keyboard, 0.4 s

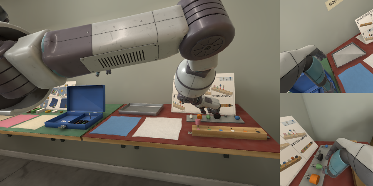R 379 337 847, 20 76 61, 95 0 -32, 14, tips 21 34 153, 23 82 155, 9 54 93. L -254 60 1028, 0 100 0, -32 0 -95, 119, tips 22 14 152, 30 -130 154, 6 -130 154. Base. Camera 412, -2 21 98, 100 9 0

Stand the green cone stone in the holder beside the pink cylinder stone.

R> d2 f2 w6 x1
